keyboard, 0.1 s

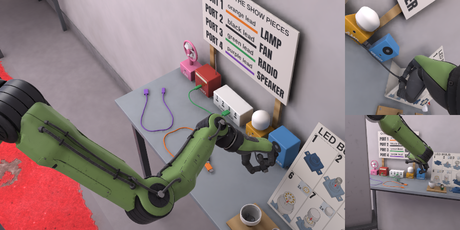R 179 1021 695, 27 88 -38, 93 -15 32, 5, tips 17 32 106, 18 60 108, 6 44 63, -10 43 56. Base. Camera 1127, -6 74 67, 100 8 0

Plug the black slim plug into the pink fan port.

> a2 r18 k1 e1 l1 x5 thumb 0 1 0 index -1 -1 0
